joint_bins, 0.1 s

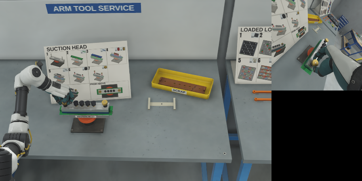R joints 44 -11 68 -47 -105 74, 570 -245 154, 0 0 -100, 13 -99 0, 21, tips 10 28 123, 25 63 125, 6 64 125, -10 43 56, -22 42 51. Torso joints 404. Base. Camera -595 -687 1379, 71 6 -70, 4 -100 -5

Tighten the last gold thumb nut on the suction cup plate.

128 128 127 128 128 128 79 129 124 128 128 132 128 128 131 128 128 128 129 128 127 130 128 128 128 128
